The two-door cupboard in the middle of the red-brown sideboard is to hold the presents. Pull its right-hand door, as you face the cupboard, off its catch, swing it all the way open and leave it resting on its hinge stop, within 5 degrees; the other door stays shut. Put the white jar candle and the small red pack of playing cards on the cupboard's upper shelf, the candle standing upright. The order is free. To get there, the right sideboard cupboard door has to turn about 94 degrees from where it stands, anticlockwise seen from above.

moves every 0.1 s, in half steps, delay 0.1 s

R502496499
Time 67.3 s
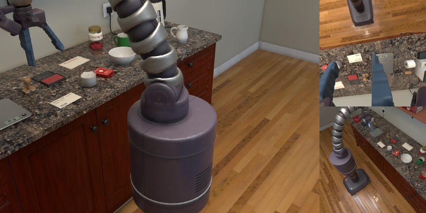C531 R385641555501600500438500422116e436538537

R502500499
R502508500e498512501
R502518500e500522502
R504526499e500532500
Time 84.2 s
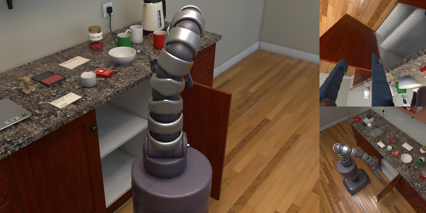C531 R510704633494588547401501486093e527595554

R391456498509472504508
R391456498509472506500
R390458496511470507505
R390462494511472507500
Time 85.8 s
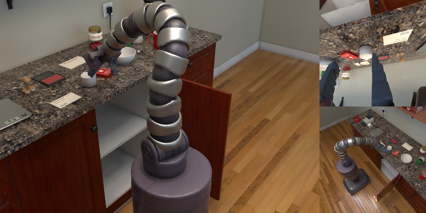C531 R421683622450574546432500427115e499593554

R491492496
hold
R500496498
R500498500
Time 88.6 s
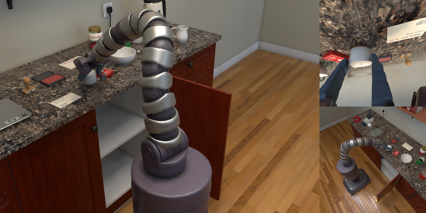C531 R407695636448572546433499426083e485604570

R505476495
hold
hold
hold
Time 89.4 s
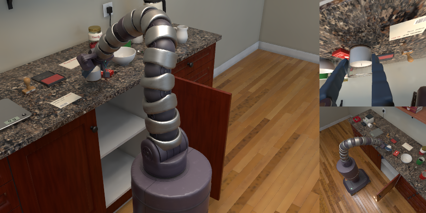C531 R414691637451572550429500430083e488600566

R607492516500530500500
R615494518500532498500
R613496517500534498500
R613496517500534498500
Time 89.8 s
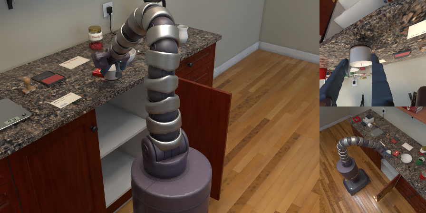C531 R437691642463572559415499448083e491595559

R613492517500534498500
R611494517500532498500
R611508517501530496500
R605526516501524496500
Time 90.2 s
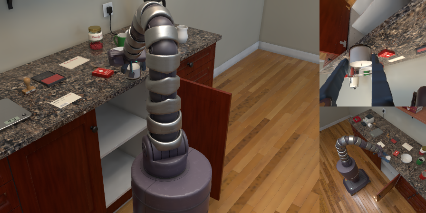C531 R462691647478572566405499470083e493593554

R586552511
R567576504500502498500
R541592502500490498500e533556558
R522604495499482498500e543566568
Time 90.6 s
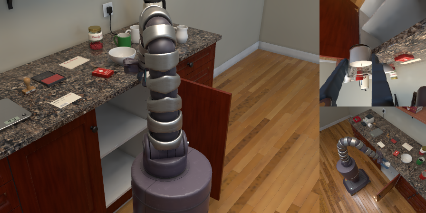C531 R479705651483571568403500476083e496599560

R512608493499478498500e538574571
R504608493499476498500e534580572
R495604495499476498500e524584572
R486606497500474498500e511590571
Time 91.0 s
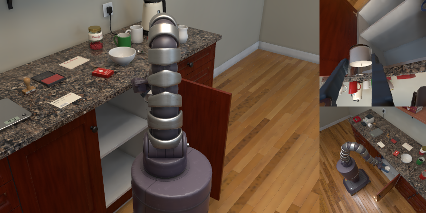C531 R481729650472572564408499460083e505615575

R473604500500474498500
R461602499500476498500
R449594498500478498500
R437590497500476498500
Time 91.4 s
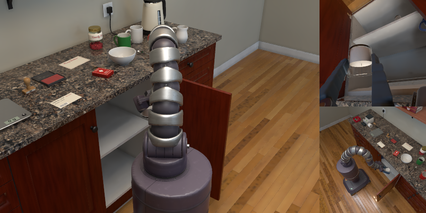C531 R475752650460572557418500443083e506635590

R427580503500478498500
R421578503500480498500
R415574502500480498500
R414566508502480499500
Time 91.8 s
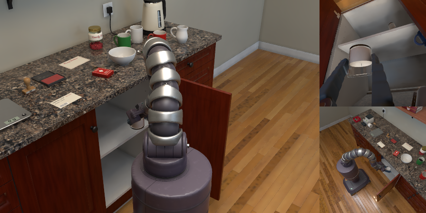C531 R459771651452572549428499431083e497654600

R413564510502484499500
R415556520502486499500
R419550528502490499500
R424538539
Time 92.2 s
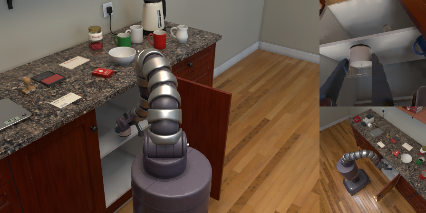C531 R441786655446573543437499422083e487669606

R434528543504498501500
R447526539
R465520526
R485522511502502499529
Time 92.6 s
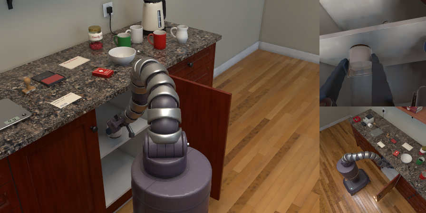C531 R428794663445572542439499421083e481680610

R496514501
hold
hold
hold
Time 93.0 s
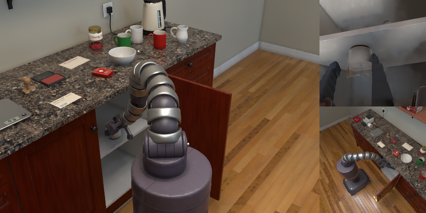C531 R427797663445572543438499422112e479684610

hold
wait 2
R508486485
R519474472
R539460458
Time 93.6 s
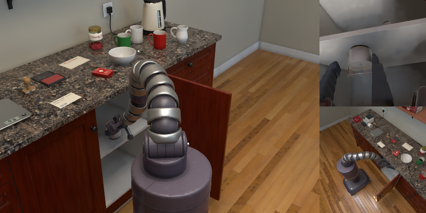C531 R428795661446572543438500422112e479683610

R558452446
R570442449498502500500
R578442451497504497495
R580438466495508497500
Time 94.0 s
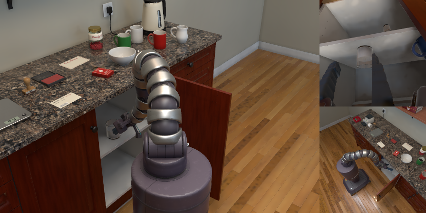C531 R442784652447572544436500423112e484671605

R588436478491512494495
R590434487490514491500
R591432491490518491496
R587432490489518493500e568416475
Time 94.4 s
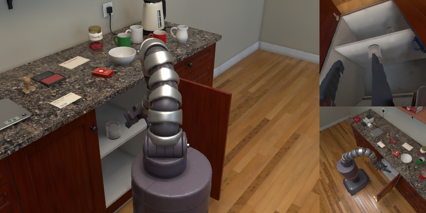C531 R461771648455577546429500430099e493654600

R584424492491518494497e575414471
R574416491493516494500
R566406490495514497500
R548400487498512500500
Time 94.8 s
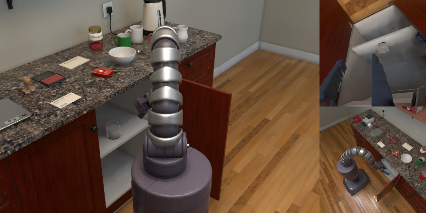C531 R478754647464581547420499440095e507636594

R534394486501508502497
R518388484505506503500e579434423
R504390484507504506500e582450419
R491402485507500506500e576470426
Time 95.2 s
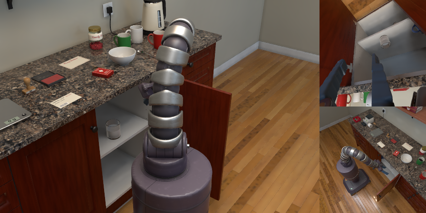C531 R484731644465578551416499445092e522619580

R488414491509498506500e541470442
R483420492510498509500
R469410490510494511500
R458406494510490511500
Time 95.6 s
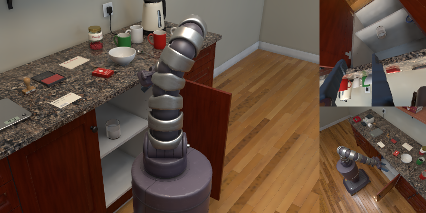C531 R481712643460572556417498444092e531610566

R437412505512482511500
R423424518511474513500
R414444532509468513500
R406464539509464513500
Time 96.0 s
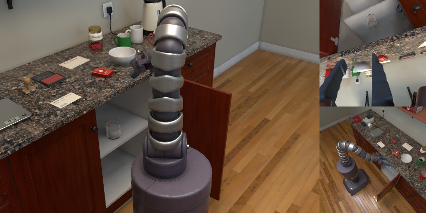C531 R467695645447565554426496433092e515599562

R401478542507462512500
R401484544507462512500
R405486543507464512500
R415488537505468514500
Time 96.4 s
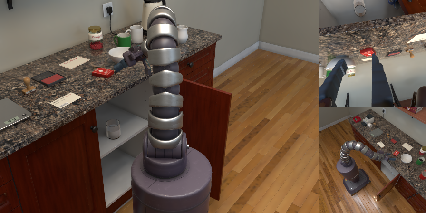C531 R445691654430560539448494415092e505603577

R434488527505474512500
R455492516504482509500
R476494504
hold
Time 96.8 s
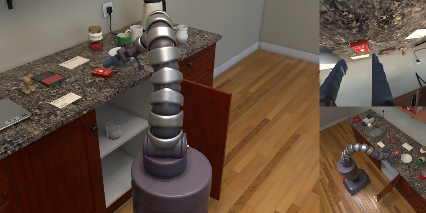C531 R433690659421556527463492407092e501611590

hold
hold
hold
R498498500
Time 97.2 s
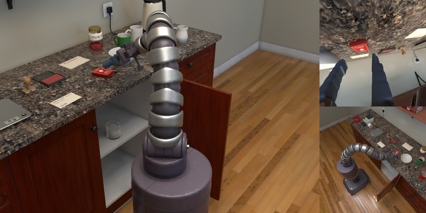C531 R432690659421554527463492407092e502611590

R491506504
R480516507
R465528516502502500500
R455536522502504500500
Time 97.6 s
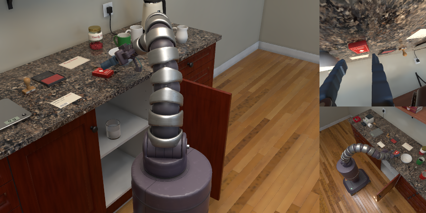C531 R429693661421554527463492407092e500613592

R457544524500504500500
R464542522500504500500
R479532518
R491522510
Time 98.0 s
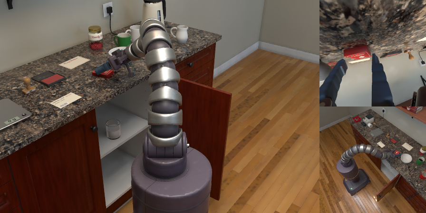C531 R420702666421554528462492408092e494621598

R499512504
R500502500
hold
R500496498500500500469
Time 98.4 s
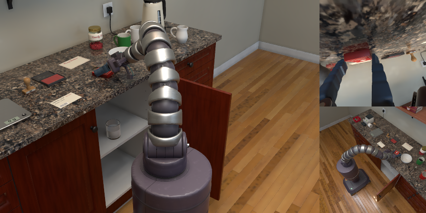C531 R419705668421554529461492408092e493624600

hold
R501498496
hold
hold
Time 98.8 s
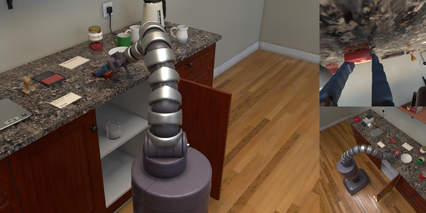C531 R420705668421554529461492408066e493624600

hold
R500494498
R505480495
R510466492
R513458491
R512462493
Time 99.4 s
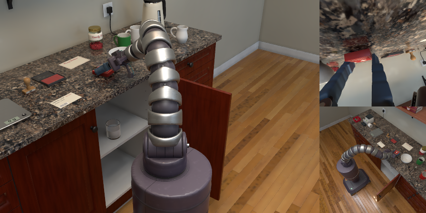C531 R421701667421554529461492408066e493622598

R508474494
hold
hold
hold
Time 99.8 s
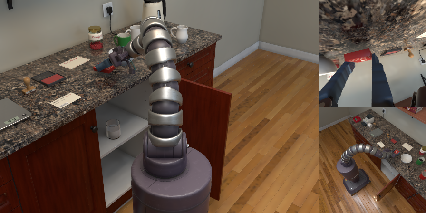C531 R422697666421554529461492408066e495619596

hold
hold
R501494496
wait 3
R513494497500506498500
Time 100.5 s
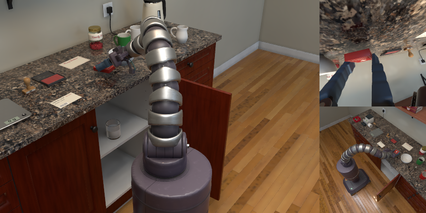C531 R422697666421554529461492408066e495618596

R528494495500514498500
R549494493500524498500
R564494493499530498500
R577494490497536495500
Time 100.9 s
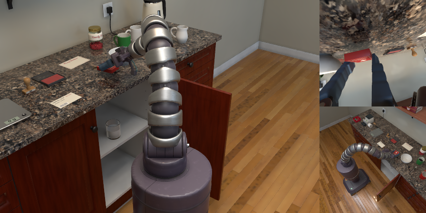C531 R428696666425554537452493413066e496615592

R579492490497536495500e526466451
R582494491497538495500e535470451
R582494491495538495500e534476453
R580494491495538495500e534480455
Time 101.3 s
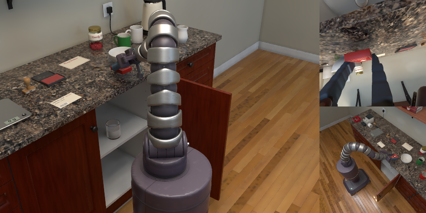C531 R445695665438556555430492429066e505608581

R581494489495538497500e526480455
R578496484495538497500
R580500485495538495500
R579494489497536495500
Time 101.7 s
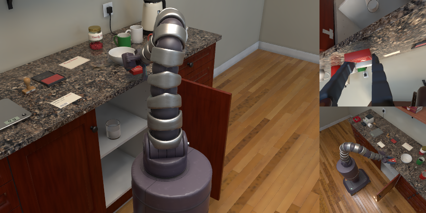C531 R463695663457559568413492452066e509604571

R581498489496538499500
R582508491496536499500
R578522494497530497500
R562550501495516497500
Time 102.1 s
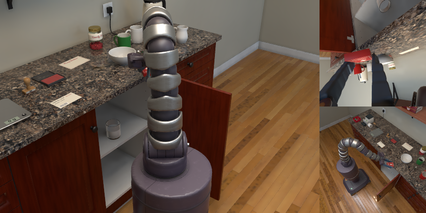C531 R480696661476561575403492476066e498601564

R544578507494502499500
R521596513496488499500
R504602516498480500500
R496602516499474498500
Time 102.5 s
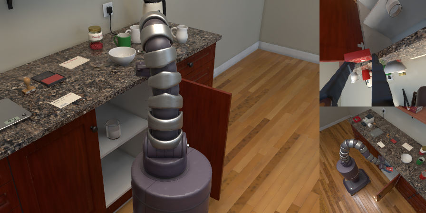C531 R490712663480565573402492480066e498611574

R492602515498474500500
R485600513500472500500
R481600512500474500500
R471600516502472500500
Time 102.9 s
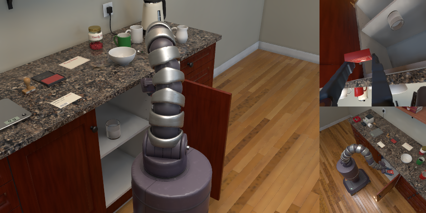C531 R488736667466566567408493461066e505630590

R467598517504474501500
R459596515505474503500
R455590516507476504500
R449586516509476504500
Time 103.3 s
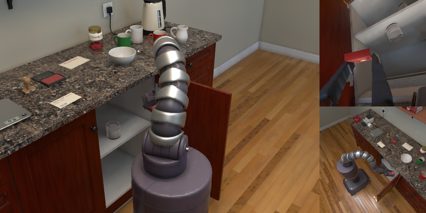C531 R480758671453565559418492443066e511652602

R445584515509476506500
R438580516509478506500
R438574518509480506500
R434566525509484506500
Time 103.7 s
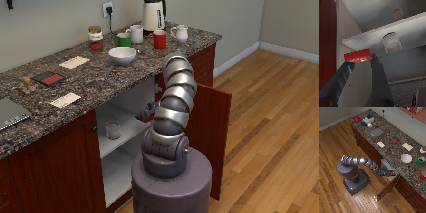C531 R468778675440560553430492429066e518676609

R434556533507490506500
R433548539505494503500
R433536545
R446528544
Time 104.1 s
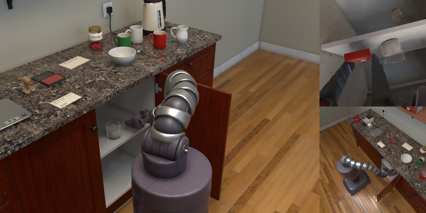C531 R453792681432555548439492421066e518697614

R461526534
R478524521
R490520508502502500522
R500512500
